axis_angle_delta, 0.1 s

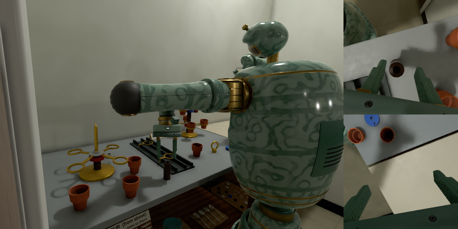R 453 -298 317, 1 0 -100, 100 0 1, 110. L 252 362 101, -30 12 -95, 35 94 1, 50. Base. Camera -361 701 408, 85 -49 -20, -49 -87 4

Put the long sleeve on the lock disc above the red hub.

right position: 0.0 0.0 0.0
left position: -0.1 -0.2 -0.3; gripper: 4.4
base: 0.0 0.0 0.0
